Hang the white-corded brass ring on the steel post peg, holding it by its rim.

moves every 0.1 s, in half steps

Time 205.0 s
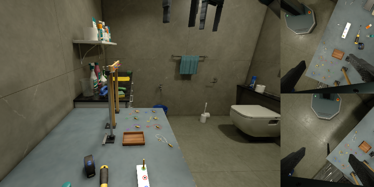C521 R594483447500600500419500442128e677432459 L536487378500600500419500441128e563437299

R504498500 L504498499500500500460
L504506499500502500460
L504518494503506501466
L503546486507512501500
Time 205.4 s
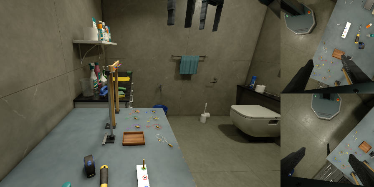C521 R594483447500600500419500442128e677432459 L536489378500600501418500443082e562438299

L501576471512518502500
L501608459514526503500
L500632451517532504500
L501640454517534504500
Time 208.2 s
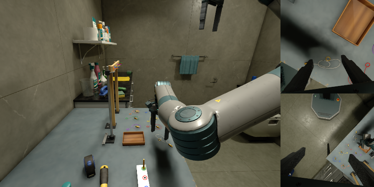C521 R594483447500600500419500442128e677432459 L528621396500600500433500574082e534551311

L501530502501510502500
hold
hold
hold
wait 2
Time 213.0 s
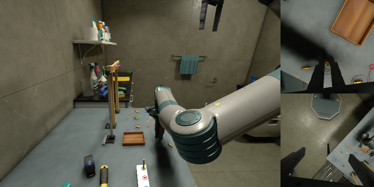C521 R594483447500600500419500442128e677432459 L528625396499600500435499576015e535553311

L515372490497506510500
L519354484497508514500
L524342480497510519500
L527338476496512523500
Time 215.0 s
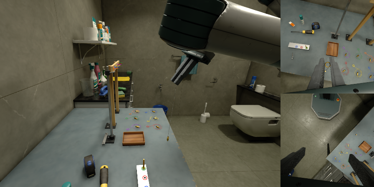C521 R594483447500600500419500442128e677432459 L538542386444583497467482593015e526491320

L458454508491510525500e510450504
L446458511489510526500e509460501
L436462513489510526500e507472497
L424468513490510528500e510472492
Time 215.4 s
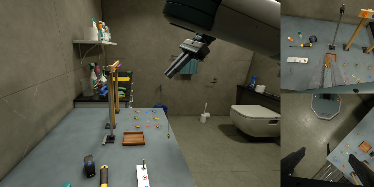C521 R594483447500600500419500442128e677432459 L529535387432573495475483595015e528483320

L413470515490510528500e512470487
L403474517490510528500e509480486
L395478518487510527500e502500488
L390484521487510527500e497514493
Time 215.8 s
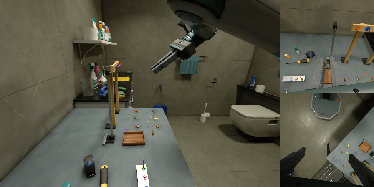C521 R594483447500600500419500442128e677433459 L512531390422562495483487598015e530479318

L390490521487508527500e491524495
L395492518487508527500e491528499
L407494516487508527500e492524501
L419494513487508527500
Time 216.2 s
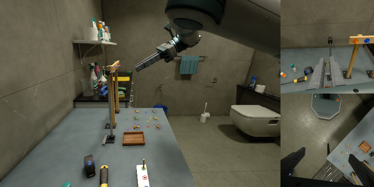C521 R594483447500600500419500442128e677432459 L493530394413549494489493599015e528483318

L432496512487508527500
L444496512487506527500
L455496512487506527500
L467496509487504522500
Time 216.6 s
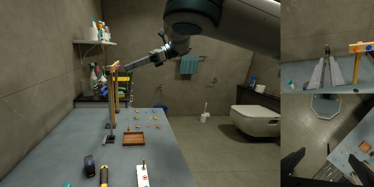C521 R594483447500600500419500442128e677432459 L482529396406535494493499600015e528485320

L476496505490504519500e494518511
L488496503e494522507
L496498500497502508500e494522502
L500496500
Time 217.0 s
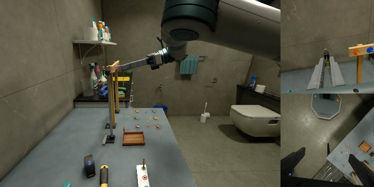C521 R594483447500600500419500442128e677432459 L479529397404527494495503600015e527488321

hold
hold
hold
hold
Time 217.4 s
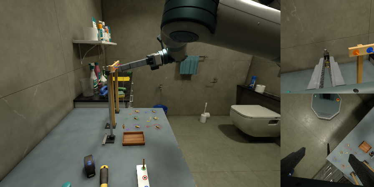C521 R594483447500600500419500442128e677432459 L478529397404526494495503600015e527488321

L499498498
L495498498
L488502496
L481504497e498518494
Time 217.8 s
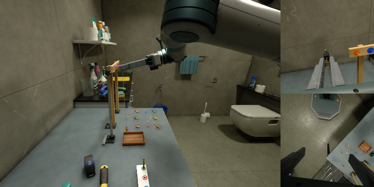C521 R594483447500600500419500442128e677432459 L477529397404526494495503600015e527489321

L476504494e497526493
L474504495e497526493
L477502496
L480502497
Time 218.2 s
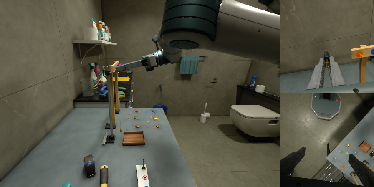C521 R594483447500600500419500442128e677432459 L472531396404526494495503600015e526492319

L481500497
L484500498
L486502497
L488504498
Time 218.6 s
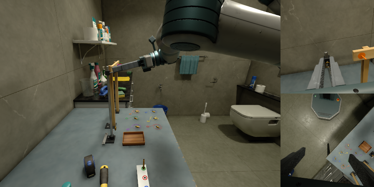C521 R594483447500600500419500442128e677432459 L469531396404526494495503600015e526493318

L491504499
L493502499
L497500499
L499498498
